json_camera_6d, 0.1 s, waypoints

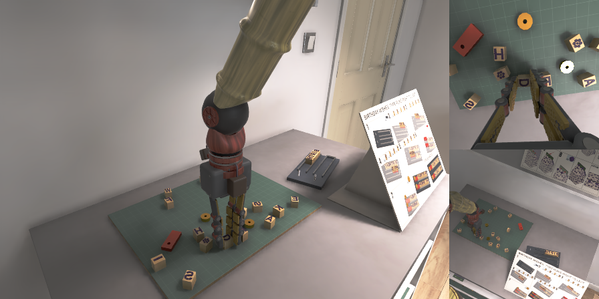R 4 186 585, 1 91 41, 83 -23 50, 24. Base. Camera 445, -1 -91 -40
{"arm": {"position": [0.004, 0.186, 0.585], "rotation": [-0.552, -0.337, 0.763, 0.834, -0.234, 0.500], "gripper": 0.024}, "base": [0.000, 0.000, 0.000]}

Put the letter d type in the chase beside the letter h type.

{"arm": {"position": [0.006, 0.159, 0.577], "rotation": [-0.544, -0.342, 0.767, 0.839, -0.229, 0.493], "gripper": 0.021}, "base": [0.001, 0.000, 0.001]}
